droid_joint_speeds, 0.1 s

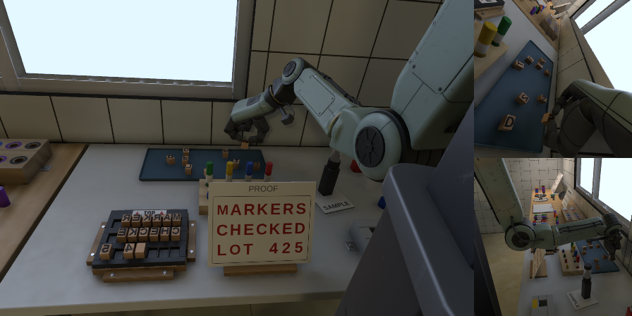R joints -26 7 88 29 -67 -75, 512 309 52, 28 0 -96, 0 100 0, 6, tips 22 37 129, 24 72 131, 8 53 77, -13 51 69. Torso joints 730. Base. Camera -239 199 470, 83 14 -54, 22 -97 8

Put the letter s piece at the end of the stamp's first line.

[-0.27, -0.08, 0.26, 0.31, -0.59, -0.59, 1.00, 0.000, 0.000, 0.000, 0.000, 0.000, 0.000, 0.000, 0.000, 0.000, 0.000, 0.000, 0.000, 0.000, 0.000, 0.000, 0.00]
